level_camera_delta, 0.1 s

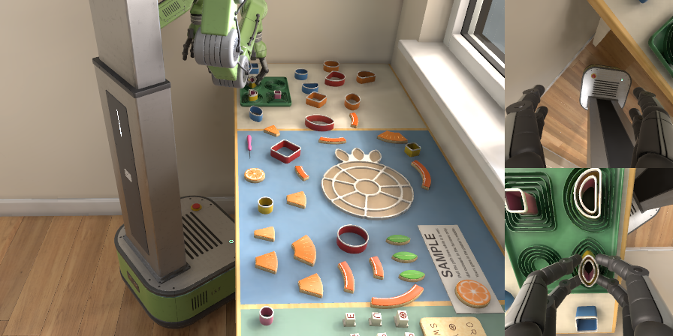R 14 793 1606, 0 100 0, -100 0 -4, 18, tips 19 -17 146, 18 17 146, -18 18 146, -18 -19 146. L -174 758 1670, 0 100 0, 70 0 -72, 126, tips 18 74 147, 18 -74 147, -18 -74 147, -18 74 147. Base. Camera 825, 1 60 80, 100 -2 0

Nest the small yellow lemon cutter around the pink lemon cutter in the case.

R500501500500500500502t500499500i500502500m500502500r500498500 L500500500500500500500 B500500500
